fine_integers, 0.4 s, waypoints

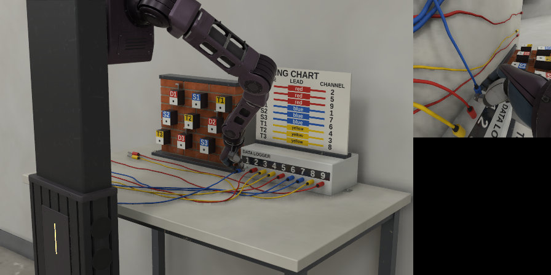R 479 -55 40, 64 -15 -75, -8 96 -26, 2, tips 13 29 104, 13 50 105, 6 38 52, -9 36 47, -18 35 43. Base. Camera -913 -1335 561, 68 70 -22, 72 -70 0
47888,-5486,3965,-2185,24342,-2867,230,1269,2904,10425,1314,5025,10482,576,3762,5231,-892,3565,4716,-1844,3478,4294,0,0,0

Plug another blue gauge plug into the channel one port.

48329,-5383,3991,-2185,24347,-2866,0,1365,4218,9926,1518,3810,10049,572,3764,5222,-910,3588,4709,-1811,3479,4289,10,0,1
